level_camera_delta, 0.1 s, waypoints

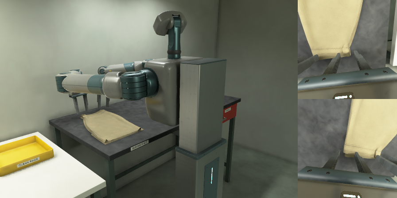R -345 515 1678, -6 100 -6, -71 -9 -70, 60. L -469 516 1561, 6 100 7, -71 9 -70, 58. Base. Camera 1432, 0 27 96, 100 2 0

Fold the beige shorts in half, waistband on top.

R500511499 L501511500500500500500 B500500499
